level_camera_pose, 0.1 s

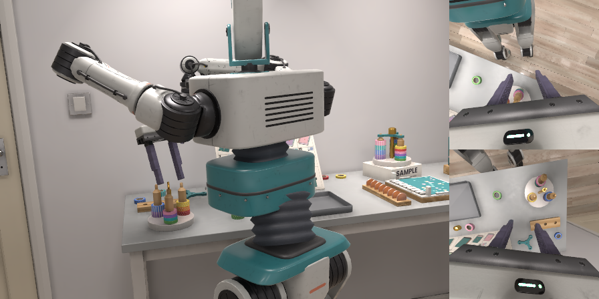R -126 247 1521, -2 100 -7, -100 -1 10, 60. L -179 318 1272, 22 94 -27, -75 -1 -66, 62. Base. Camera 509, -1 19 98, 100 5 0
R468562630498600493400499510060 L455580568522594473425499434062 B500500500

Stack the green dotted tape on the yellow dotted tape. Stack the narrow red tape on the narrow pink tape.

R481563635498600491403500525060 L466584576526594478437500422064
